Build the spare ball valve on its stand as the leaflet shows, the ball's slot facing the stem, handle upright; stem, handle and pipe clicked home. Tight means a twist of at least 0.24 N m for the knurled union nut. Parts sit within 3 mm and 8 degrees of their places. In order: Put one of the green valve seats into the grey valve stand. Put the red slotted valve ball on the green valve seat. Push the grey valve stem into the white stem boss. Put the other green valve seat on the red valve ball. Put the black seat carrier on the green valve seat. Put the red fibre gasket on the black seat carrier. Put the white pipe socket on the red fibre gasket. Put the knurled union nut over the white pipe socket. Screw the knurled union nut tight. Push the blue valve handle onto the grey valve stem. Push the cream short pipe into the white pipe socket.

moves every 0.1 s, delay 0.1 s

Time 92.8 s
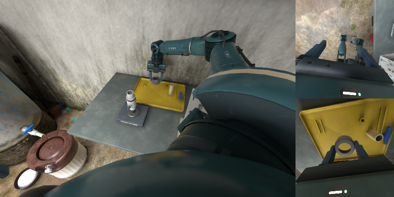C546 R511612398500600501600500491057e565538346 L423564250500600501570500571110e381528190 E455546

R467460453499470500500
R466464450499469499500
R465467449500470500500
R463471447500471500500e487489504
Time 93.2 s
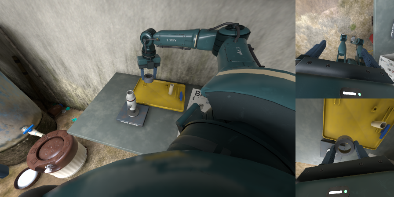C546 R498595378500600501594500533057e566534346 L423564250500600501570500571110e381528190 E455546

R463475447499473500500e482486505
R465483449499478499500
R470493455499483499500
R478505468499488500500
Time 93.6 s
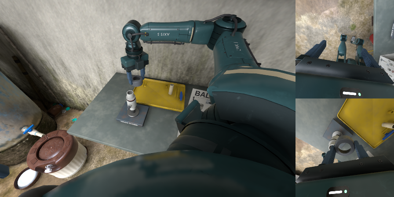C546 R484586357500600501577499563057e558530348 L423564250500600501570500571110e381528190 E455546

R487514482499493501500
R495512493
R498505498500499500500
hold
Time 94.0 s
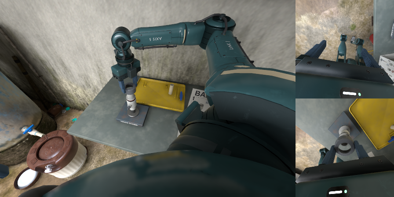C546 R479590350500600500571500570057e555531349 L423564250500600501570500571110e381528190 E455546

hold
hold
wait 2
R500510501
R500519501499500499500
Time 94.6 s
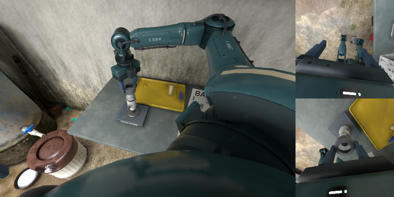C546 R479590350500600500571500570057e554531349 L423564250500600501570499571110e381528190 E455546

R500521501
R500517500
R500514499
R500513499
